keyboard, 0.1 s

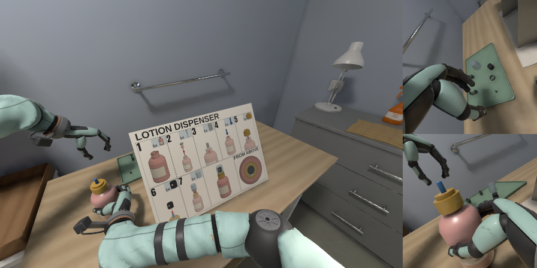R -301 400 265, -88 36 30, 32 -1 95, 59, tips 15 4 104, 17 76 105, 3 76 105. L -356 302 376, 1 100 -1, -57 -1 -82, 39, tips 13 -15 105, 20 -68 106, 5 -66 105. Base. Camera 463, -2 54 84, 100 3 0

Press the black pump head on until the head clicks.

R> x15 L> d2 f10 w19 q1 x9 thumb 0 -9 -3 index 0 1 -1 middle 0 4 -1
